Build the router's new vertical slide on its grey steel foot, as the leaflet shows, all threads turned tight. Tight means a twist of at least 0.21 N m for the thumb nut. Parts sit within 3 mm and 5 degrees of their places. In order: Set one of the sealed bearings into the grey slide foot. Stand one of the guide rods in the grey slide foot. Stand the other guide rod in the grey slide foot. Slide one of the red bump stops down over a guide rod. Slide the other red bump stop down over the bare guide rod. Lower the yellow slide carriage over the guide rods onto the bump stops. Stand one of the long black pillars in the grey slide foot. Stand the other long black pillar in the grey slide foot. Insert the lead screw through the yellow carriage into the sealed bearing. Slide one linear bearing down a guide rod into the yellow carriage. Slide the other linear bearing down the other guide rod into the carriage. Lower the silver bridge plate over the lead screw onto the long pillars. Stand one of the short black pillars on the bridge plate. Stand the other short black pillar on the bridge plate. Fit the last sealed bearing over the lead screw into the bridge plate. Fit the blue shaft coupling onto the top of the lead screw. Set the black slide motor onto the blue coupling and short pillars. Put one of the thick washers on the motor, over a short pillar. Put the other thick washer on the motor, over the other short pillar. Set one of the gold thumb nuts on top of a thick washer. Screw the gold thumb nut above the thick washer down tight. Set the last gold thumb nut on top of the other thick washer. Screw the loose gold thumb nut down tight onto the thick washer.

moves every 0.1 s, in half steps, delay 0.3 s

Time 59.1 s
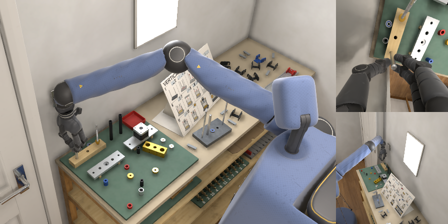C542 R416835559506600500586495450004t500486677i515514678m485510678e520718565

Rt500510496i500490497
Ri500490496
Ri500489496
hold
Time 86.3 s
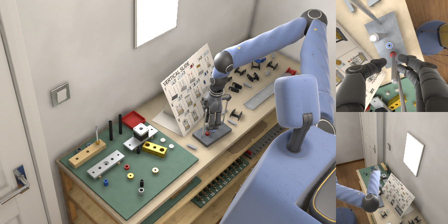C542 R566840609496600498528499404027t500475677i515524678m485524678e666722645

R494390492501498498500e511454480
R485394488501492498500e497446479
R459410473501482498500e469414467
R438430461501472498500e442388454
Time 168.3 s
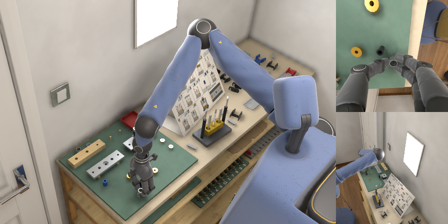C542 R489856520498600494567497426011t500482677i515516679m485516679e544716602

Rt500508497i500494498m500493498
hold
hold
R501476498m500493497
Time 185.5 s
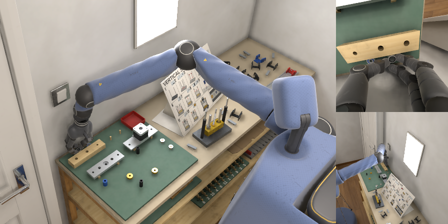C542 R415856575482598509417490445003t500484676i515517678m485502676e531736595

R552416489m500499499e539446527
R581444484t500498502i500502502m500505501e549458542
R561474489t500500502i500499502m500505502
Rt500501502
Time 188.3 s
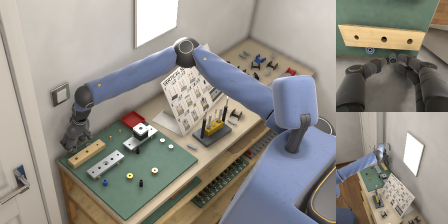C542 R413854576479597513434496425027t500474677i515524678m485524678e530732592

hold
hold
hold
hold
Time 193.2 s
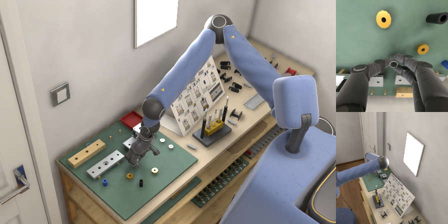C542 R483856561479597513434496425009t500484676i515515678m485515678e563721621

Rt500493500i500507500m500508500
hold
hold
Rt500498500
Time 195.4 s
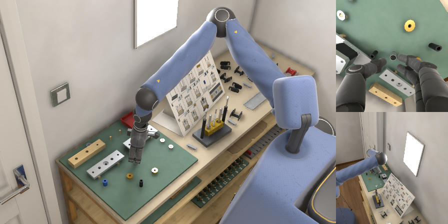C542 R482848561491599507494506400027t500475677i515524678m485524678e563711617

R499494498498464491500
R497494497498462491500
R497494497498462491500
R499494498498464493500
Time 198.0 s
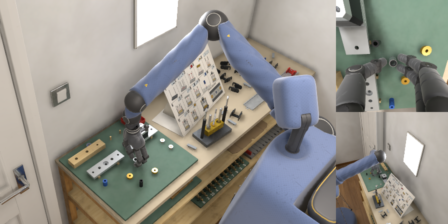C542 R481856561505600500567496426027t500475677i515524678m485524678e556711611

hold
Rt500505500i500495500
Rt500505500i500495500m500495500
Rt500505500i500495500m500495500
Rt500505500i500495500m500495500
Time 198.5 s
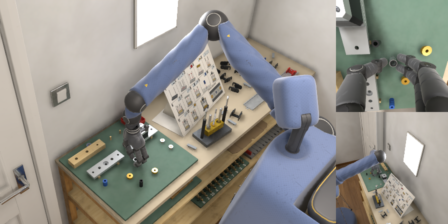C542 R481856561505600500567496426020t500478677i515521678m485521678e556712611

Rt500505500i500494500m500495500
Rt500501500i500499500m500499500
Rt500503499i500498499m500497499
Rt500506497i500496498m500495498
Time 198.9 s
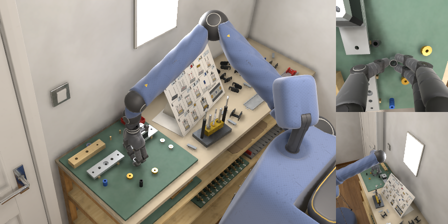C542 R481856561505600500567496426011t500483677i515516678m485516678e556711611

Rt500508496i500494497m500494497
hold
Rt500508497i500493498m500493498
Ri500494498m500493498
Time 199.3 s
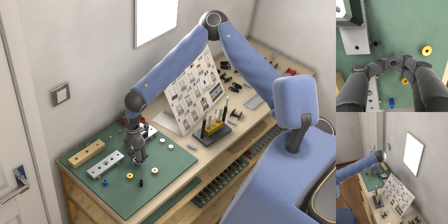C542 R481856561505600500567496426009t500484677i515515678m485515678e556711611

hold
hold
R509478504500498500500
R522460512e527470507
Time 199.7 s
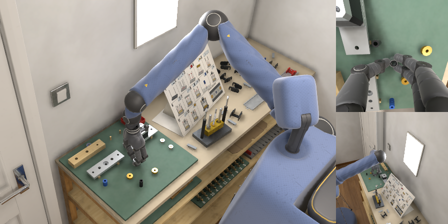C542 R481856561505600500567496426007t500485676i515514678m485515678e556712611

R540446521500498500500
R555444529
R559444534501498498500
R561444534501496498500
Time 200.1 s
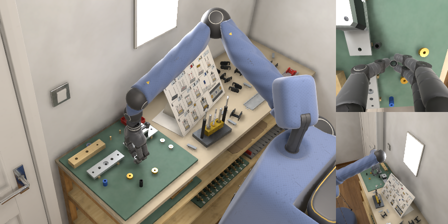C542 R483852563505600500567496426007t500485676i515514678m485515678e559708612

R563442535e576458524
R567438538500496500500e583456522
R570434539e590458521
R572434541501496498500e592462520
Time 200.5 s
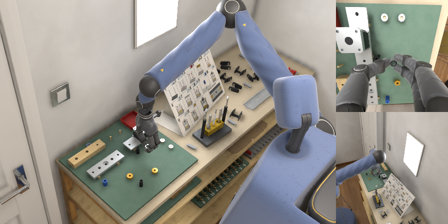C542 R496840570505600500569496428007t500485676i515514678m485515678e574699618

R574434542e594464518
R574434542501496498500e597466515
R573434544501496498500e600470512
R574436542e601474510
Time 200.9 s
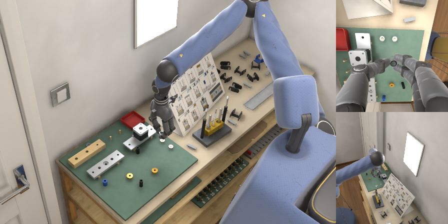C542 R511827579504600500571497429007t500485676i515514678m485515678e594689622

R575438544501498498500e601480508
R579442545501496498500e604482504
R583452548501496496500e604490504
R584456549501496496500e604498504
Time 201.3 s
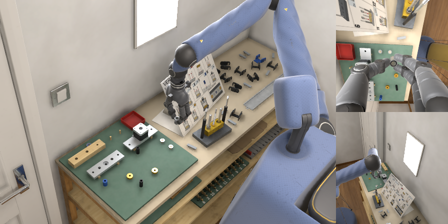C542 R527813589505600500572497431007t500485676i515514678m485515678e617682625

R586466551501496498500e606506505
R590472552501496498500e606512505
R591484555501496498500e604520506
R590496552501496498500e600528505
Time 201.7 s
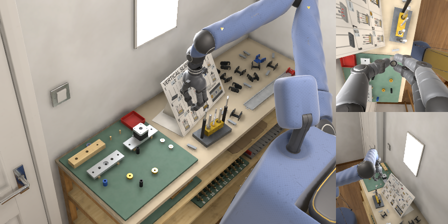C542 R544803600505600500574496433007t500485676i515514678m485515678e641679626

R588514552503496497500
R581534548503496497500
R561556536
R540570523501498498500e527550522
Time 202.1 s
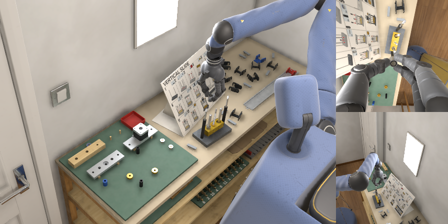C542 R564800612505600499576496436007t500485676i515514678m485515678e665683627

R518564511e508534519
R506542502
R501520498
hold
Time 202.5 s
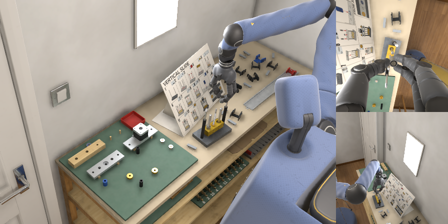C542 R578811620505600500578496437007t500485676i515514678m485515678e677694631

hold
hold
hold
R499500498
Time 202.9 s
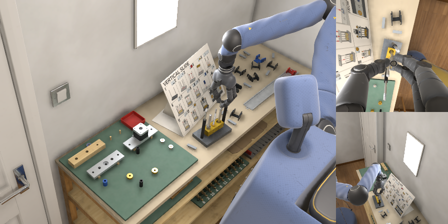C542 R579817621506600500578495437007t500485676i515514678m485515678e676697632

R499504496
R499506496
R501506498502500501500
R501506498
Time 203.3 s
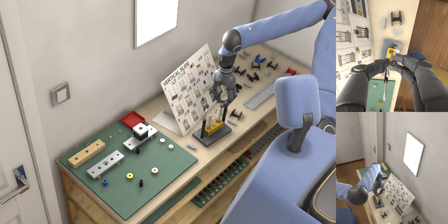C542 R579818621506600500578495437007t500485676i515514678m485515678e676697632

R501506496
R499506496
R499506496
R501506498
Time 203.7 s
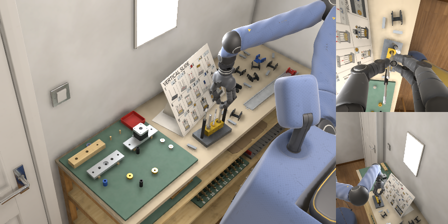C542 R579820621506600501578496437007t500485676i515514678m485515678e675698633

R501506498
hold
hold
hold
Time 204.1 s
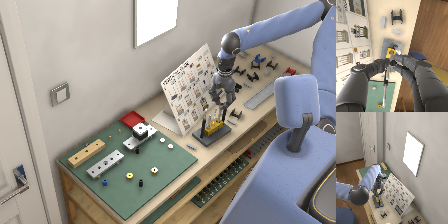C542 R579822621506600501578496437007t500485676i515514678m485515678e675699634

R499518496
R499540496e497540520
R501554498e499560529
R500556500e498554524
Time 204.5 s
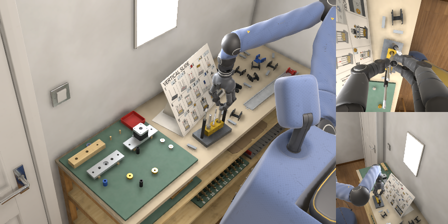C542 R579822621506600501578496437007t500485676i515514678m485515678e675699634

R501556498e493538519
R499550496
R499538496
R501528498e503538513
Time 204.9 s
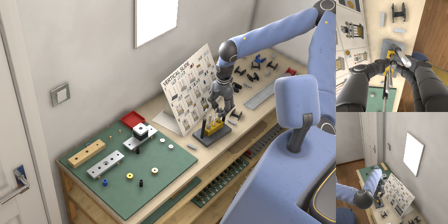C542 R579835621506600501578496437007t500485676i515514678m485515678e673708638

R501522498e509542513
R501520498e509540513
R501514498e506524508
hold
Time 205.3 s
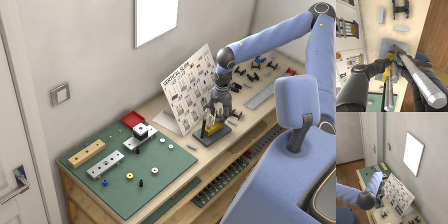C542 R578843621506600501578496438007t500485676i515514678m485515678e670713641

hold
hold
R501498498
hold
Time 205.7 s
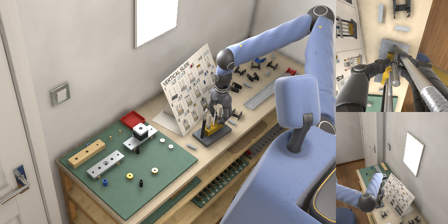C542 R579845621506600501578496438007t500485676i515514678m485515678e670718643

Rt500507498m500492497
hold
Rt500506498i500495498m500493497
Rt500503499i500498499m500497499
Rt500499500i500501500m500501500
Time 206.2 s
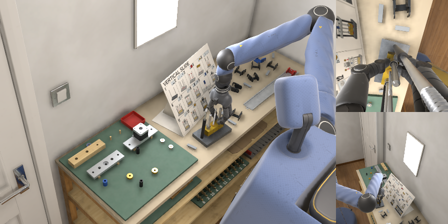C542 R579845621506600501578496438007t500485676i515514678m485515678e671718643

Rt500498500i500502500m500502500
Rt500496500i500503500m500503500
Rt500496500i500503500m500504500
hold
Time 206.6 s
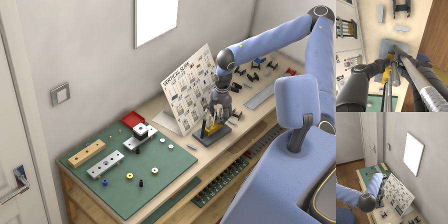C542 R579845621506600501578496438009t500484676i515515678m485516678e671718643

hold
Rm500503501
hold
hold
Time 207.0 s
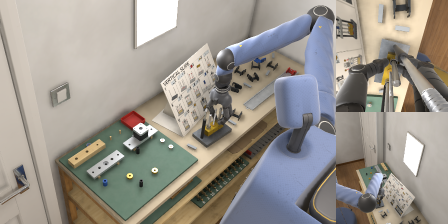C542 R579846621506600501578496438016t500481676i515518678m485519678e671718643

R499476496t500493500i500507500m500509500
R499454496t500485500i500515500m500519500
R499426498t500477500i500523499m500523499
R501408496t500480500i500521500m500518500e526464480
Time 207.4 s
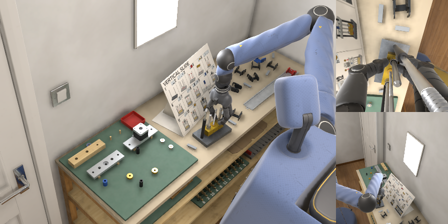C542 R579845621506600501578496438017t500480676i515519678m485520678e671718643

R499394496t500487500e524456477
R496392493e518456478
R481396487i500502500e499452479
R462406478e476448481
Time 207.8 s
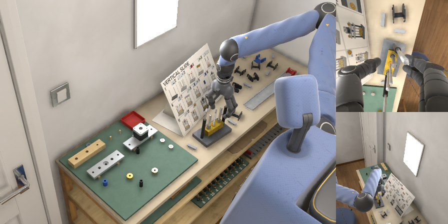C542 R579829621505600501578497437062t500458676i515541678m485542678e675712640

R437428465e443430479
R416454456500502500500e417422476
R405478451e405440484
R406492449498502501500e403468493
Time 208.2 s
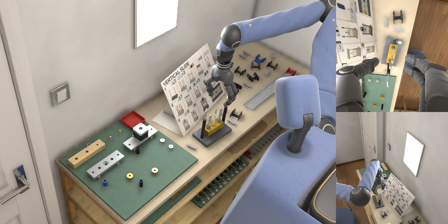C542 R573808618505600501578497437068t500454676i515544678m485544678e674701635

R406504449e403484498
R406508449499502504500e402492497
R406512449e402498497
R406514447e400500495
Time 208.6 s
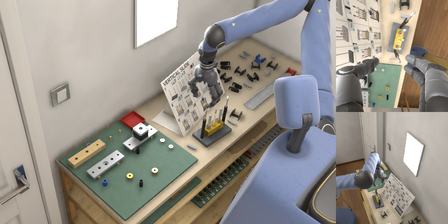C542 R553804608506600501577496436068t500454677i515544678m485544678e653686630

R404518448499502502500e399506492
R404520448e402524502
R406524449499502504500
R407526451
